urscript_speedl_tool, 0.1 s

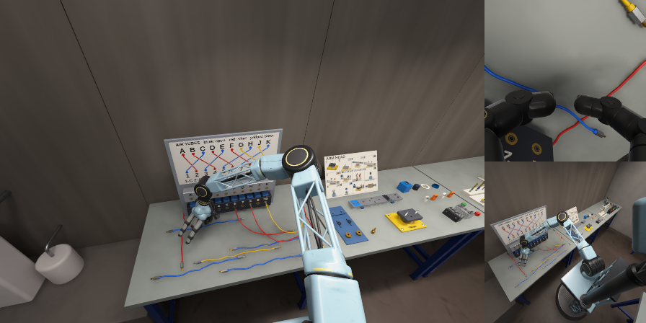R -215 900 650, -14 99 -7, -62 -14 -77, 19, tips 0 -22 158, 30 124 157, 0 20 160, -30 125 157. Base. Head -9 36. Camera 1004, 0 58 81, 100 0 0

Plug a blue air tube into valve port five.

speedl(in_tool([-0.265, 0.116, 0.021, 0.15, 0.30, -1.41]), a=5)
rq_move(223)
set_thumb([0.000, 0.000, 0.000])
set_index([0.000, 0.000, 0.000])
set_middle([0.000, 0.000, 0.000])
set_ring([0.000, 0.000, 0.000])
set_base([0.000, 0.000, 0.00])
set_head([0.00, 0.00])
